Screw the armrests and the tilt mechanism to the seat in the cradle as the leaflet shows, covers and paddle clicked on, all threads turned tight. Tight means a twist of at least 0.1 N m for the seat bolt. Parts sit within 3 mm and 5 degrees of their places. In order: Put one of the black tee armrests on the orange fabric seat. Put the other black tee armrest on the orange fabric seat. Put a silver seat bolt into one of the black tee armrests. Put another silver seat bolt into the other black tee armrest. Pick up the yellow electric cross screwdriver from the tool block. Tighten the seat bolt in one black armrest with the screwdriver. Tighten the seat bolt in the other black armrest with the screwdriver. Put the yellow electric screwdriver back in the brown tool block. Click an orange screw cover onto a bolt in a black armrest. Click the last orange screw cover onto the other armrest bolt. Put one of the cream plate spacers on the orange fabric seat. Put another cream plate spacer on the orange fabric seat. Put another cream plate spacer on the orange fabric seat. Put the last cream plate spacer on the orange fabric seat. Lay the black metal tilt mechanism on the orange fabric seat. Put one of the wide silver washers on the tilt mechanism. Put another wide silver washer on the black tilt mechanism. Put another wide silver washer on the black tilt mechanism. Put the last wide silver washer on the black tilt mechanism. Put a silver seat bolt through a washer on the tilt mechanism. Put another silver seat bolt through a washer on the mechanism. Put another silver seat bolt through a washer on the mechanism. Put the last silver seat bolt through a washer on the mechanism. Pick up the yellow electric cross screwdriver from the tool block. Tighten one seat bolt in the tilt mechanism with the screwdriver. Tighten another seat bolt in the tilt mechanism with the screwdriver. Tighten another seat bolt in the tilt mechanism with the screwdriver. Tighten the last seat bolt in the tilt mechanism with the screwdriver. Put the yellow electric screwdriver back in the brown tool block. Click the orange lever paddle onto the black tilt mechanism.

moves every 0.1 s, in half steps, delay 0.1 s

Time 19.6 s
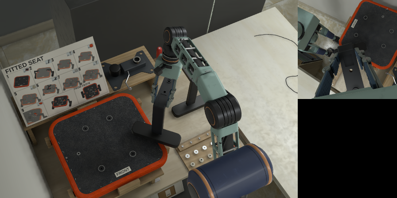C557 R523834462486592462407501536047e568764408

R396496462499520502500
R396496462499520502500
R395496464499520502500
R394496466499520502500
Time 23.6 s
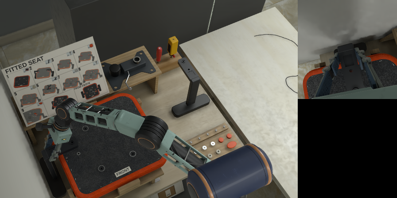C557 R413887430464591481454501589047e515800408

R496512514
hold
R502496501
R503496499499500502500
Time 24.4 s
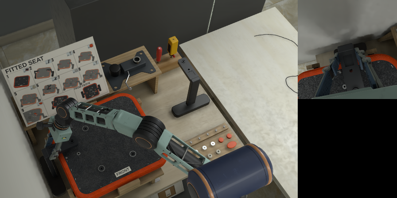C557 R411891434464591481454501589047e513805411

R508496493
R516498481499500502500
R523502469
R528502464497500501500
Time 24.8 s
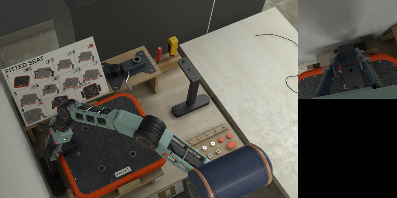C557 R413892432463591481454500589047e514802410

R525502470
R517502482
R509504491
R504506495
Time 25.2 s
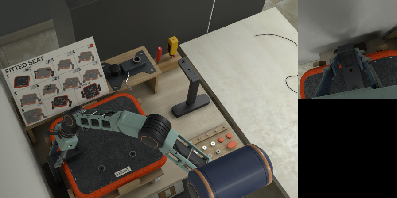C557 R418894425463591480454501589047e517795407

R501506498
R500506500
R499506502
R502506501
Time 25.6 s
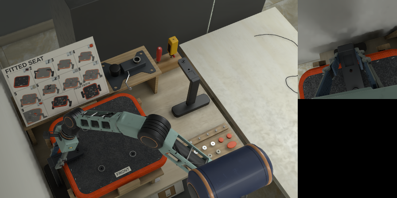C557 R418896425463591480454501589047e517796407

R502506501
R503512499
R503512499
R502510501
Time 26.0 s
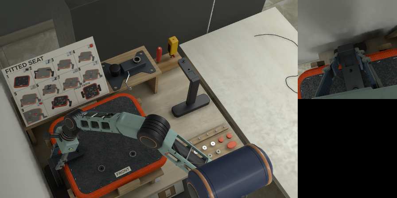C557 R418899425463591480454501589047e517797408

R500504500
hold
hold
R500496500500500500500
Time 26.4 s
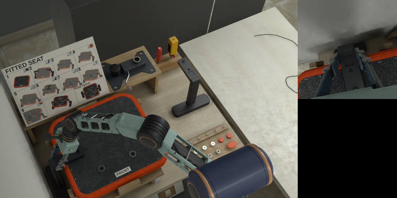C557 R418900425463591481454500589047e516798408

hold
hold
hold
R500500500500500500522
hold
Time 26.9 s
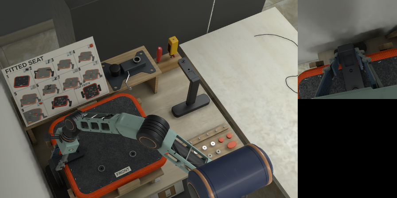C557 R418900425463591481454500589047e516798408

hold
hold
hold
hold
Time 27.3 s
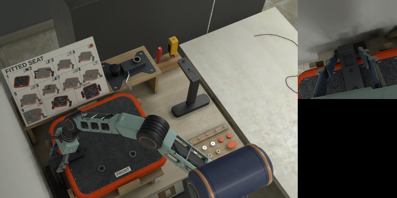C557 R418900425463591481454500589070e516798408

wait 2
R502480501498500499508
R505458503498498499500
R520440514501492498500
R539440529504484495500
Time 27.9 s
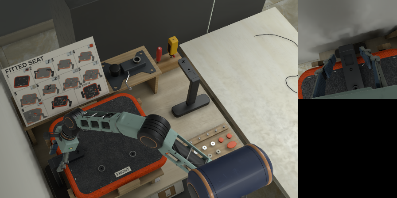C557 R418895425463591480454501589078e517796407

R562448547505478494500
R578462554504476491500
R585470560504476491500
R583478559504476491500
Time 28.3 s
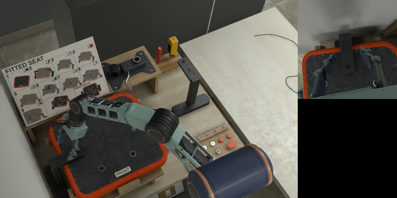C557 R431884434470593478441500581078e524790411

R585482560506474492500
R587484563506474492500
R586484562506476492500
R586488562506476492500
